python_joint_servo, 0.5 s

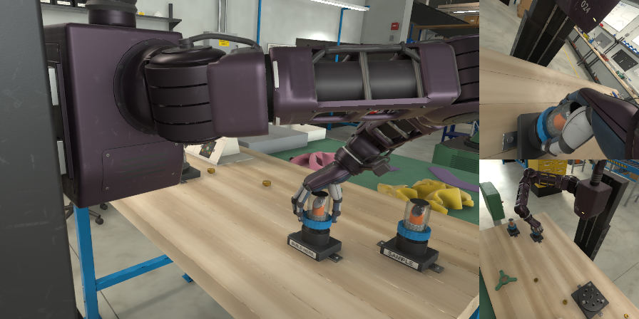R joints 100 44 -122 99 135 -64 -100, 400 -129 72, 0 0 -100, -69 73 0, 53, tips 12 6 105, 18 72 105, 3 72 105, -11 67 103, -24 68 91. Torso joints 688. Base. Camera -154 -488 380, 65 70 -29, 74 -67 4
arm.servo_j([1.742, 0.760, -2.136, 1.727, 2.348, -1.120, -1.737])
arm.gripper.move(0.053)
arm.move_thumb(0.012, 0.006, 0.105)
arm.move_index(0.018, 0.072, 0.105)
arm.move_middle(0.003, 0.072, 0.105)
arm.move_ring(-0.011, 0.067, 0.103)
arm.move_little(-0.024, 0.068, 0.091)
torso.move(0.688)
base.move(0.000, 0.000, 0.000)

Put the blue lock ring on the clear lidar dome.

arm.servo_j([1.808, 1.009, -2.220, 2.067, 1.849, -0.539, -0.599])
arm.gripper.move(0.039)
arm.move_thumb(0.013, 0.026, 0.103)
arm.move_index(0.018, 0.061, 0.105)
arm.move_middle(0.003, 0.064, 0.104)
arm.move_ring(-0.011, 0.064, 0.102)
arm.move_little(-0.023, 0.069, 0.091)
